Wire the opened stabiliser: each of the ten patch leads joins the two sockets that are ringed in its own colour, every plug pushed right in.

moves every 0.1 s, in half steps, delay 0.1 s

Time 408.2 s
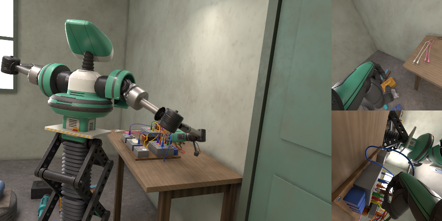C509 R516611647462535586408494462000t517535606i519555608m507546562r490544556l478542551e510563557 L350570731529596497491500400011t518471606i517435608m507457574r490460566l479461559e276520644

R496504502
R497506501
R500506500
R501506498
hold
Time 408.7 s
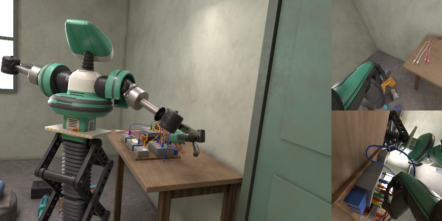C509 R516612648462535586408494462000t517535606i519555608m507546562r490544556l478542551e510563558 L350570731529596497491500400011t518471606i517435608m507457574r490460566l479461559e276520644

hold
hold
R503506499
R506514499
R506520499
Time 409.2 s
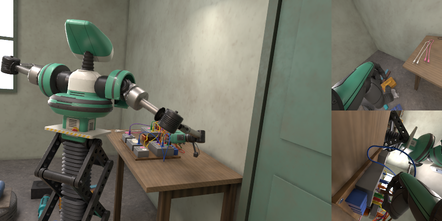C509 R516613648462534586408494462000t517535606i519555608m507546562r490544556l478542551e510564558 L350570731529596497491500400011t518471606i517435608m507457574r490460566l479461559e276520644

R506522499t502516492i503485491m500499501
R504520500t503518490i504483489
R503524499t504520488i505481487
R503528499t505522486i505479484
R504526500t505524484i505477482
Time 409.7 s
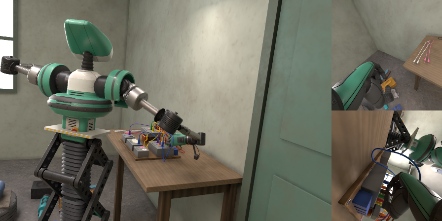C509 R516617648462534586408494461000t516536606i519556608m507545563r490544556l478542551e510566560 L349570730530596497491500400011t518471606i517435608m507457574r490460566l479461559e276520644

R504530500t506524484i506476482
R504532500
R503530499
hold
R501512498
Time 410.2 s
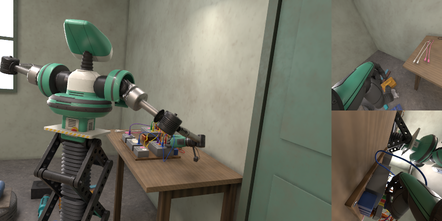C509 R517619648462534586408494461000t511538604i518556608m507545563r490544556l478542551e510567561 L349570730530595497491500400011t518471606i517435608m507457574r490460566l479461559e276520644

R501504498
R501504498
hold
hold
R500500500500500500500
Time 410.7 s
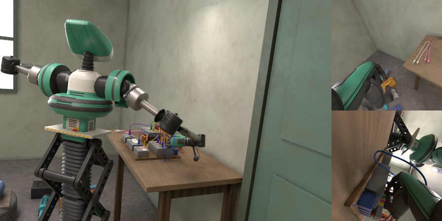C509 R517619648462535586408494462000t512538604i518556609m507545563r490544556l478542551e510566560 L349570731529596497491500400011t518471606i517435608m507457574r490460566l479461559e276520644

hold
hold
hold
R500500500
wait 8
Rt504514493i503485491
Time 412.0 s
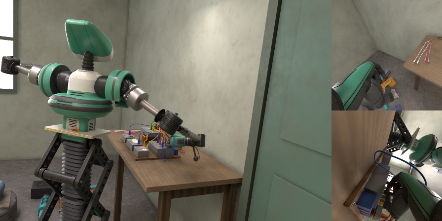C509 R516618648462535586408494462000t513537605i519556609m507545563r490544556l478542551e510566560 L350570731529596497491500400011t518471606i517435608m507457574r490460566l479461559e276520644

Rt500501499i500498499
Rt500499500i500501500
Rt501499500
Rt501498500i500501499
Rt501497500i500501499
Rt501492502i499508499m500499504r500499502l500499501
Rt503492502i499508499m500499506r500498506l501497503
Rt503496501i499505499m500500506r500499504l501498506
Rt503501500i500500499m499500506r500498506l500499503
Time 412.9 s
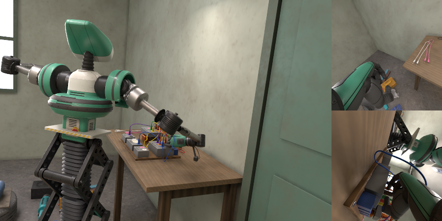C509 R516619648462535586408494462011t514528606i518565608m507544566r490542558l478541552e510566560 L350570731529596497491500400011t518471606i517435608m507457574r490460566l479461559e276520644

R503498495i500499500m499500505r500500503l500500502
R513498482m500500504r500500502l500500502
R531494470m500500502r500500502
R555488459i500499500r500499503
R576478458m500500501l500500502
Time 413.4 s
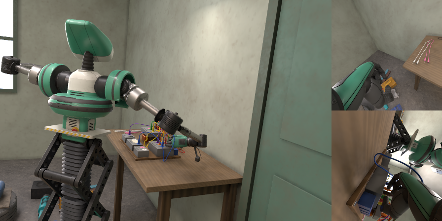C509 R520618645462535586408494462010t517529606i517566608m506544573r490541564l478540557e510565560 L350570731529596497491500400011t518471606i517435608m507457574r490460566l479461559e276520644

R592474466
R588462477
R568442486500500500500
R540424492
R517412496l501499501
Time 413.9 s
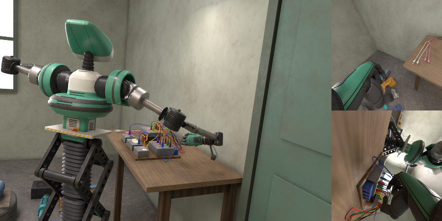C509 R540609637462534586408494461010t517530606i517565608m506543574r490540566l478540559e515562568 L350570731529596497491500400011t518471606i517435608m507457574r490460566l479461559e276520644

R503414499
R499432502
R499452502
R500468500
R500478500497506501500
